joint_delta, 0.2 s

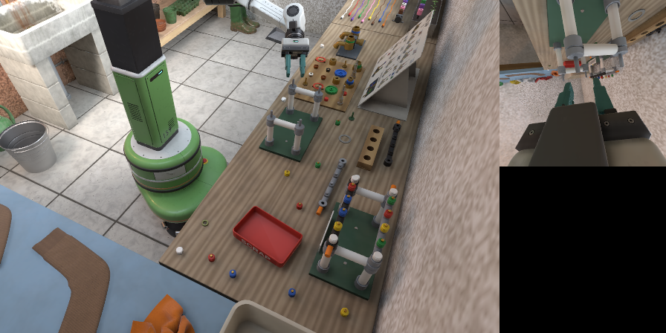R joints -118 71 118 128 -116 -49 -105, 595 47 193, 37 -78 -50, 91 42 1, 39. Torso joints 505. Base. Camera 895 -963 837, -29 61 -74, 90 43 1

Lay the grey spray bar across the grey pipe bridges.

R637558461519570563359500 B500500500
